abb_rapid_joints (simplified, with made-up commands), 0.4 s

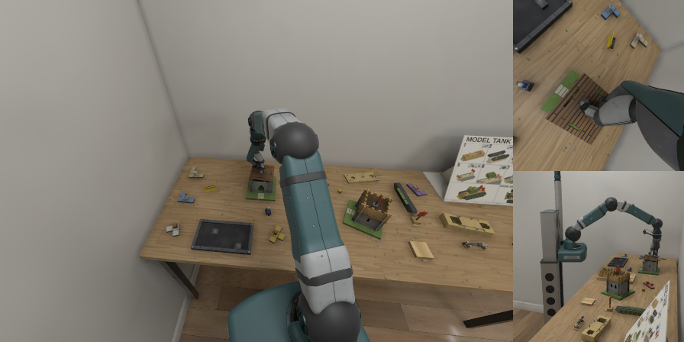R joints 1 46 72 59 -65, 645 -34 920, -21 -54 -81, 38 72 -58, 0, tips 51 52 112, 20 43 117, 6 43 74. Torso joints 598. Base. Camera 19 154 1552, 68 -17 -71, -24 -97 0
MoveAbsJ [1.0,45.9,72.2,58.5,-65.4], v10, fine, tool0;
g_MoveTo 0.0;
Set_thumb [51.0,51.7,112.3];
Set_index [19.7,43.2,117.0];
Set_middle [6.2,43.3,74.0];
Set_torso [598.0];
Set_base [0.0,0.0,0.0];

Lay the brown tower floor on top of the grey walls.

MoveAbsJ [0.9,45.4,74.0,56.4,-66.2], v30, fine, tool0;
Set_thumb [47.0,52.4,113.4];
Set_index [19.6,40.9,115.5];
Set_middle [6.2,43.3,73.9];
